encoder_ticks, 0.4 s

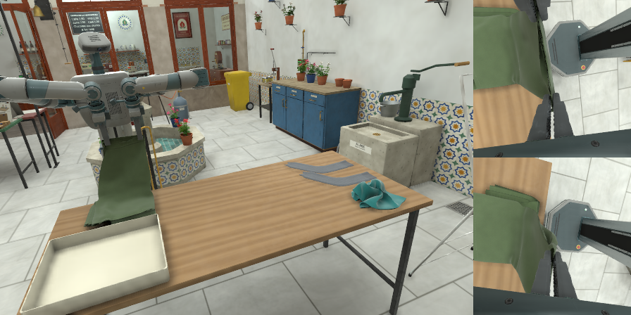R joints 105 19 -99 117 -67 79 4, 421 -10 321, -21 0 -98, -98 0 21, 6. L joints 99 38 -91 126 110 -90 -3, 421 143 321, -20 0 -98, -98 1 20, 6. Torso joints 787. Base. Camera 1851 146 728, -87 31 -39, 36 93 -7
3248,2260,922,3379,1289,2943,2097,6,3170,2482,1012,3482,3295,1026,2019,6,787,0,0,2048

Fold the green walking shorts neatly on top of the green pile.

3249,2241,914,3376,1287,2932,2107,7,3165,2501,1009,3494,3289,1023,2011,6,788,0,0,2048
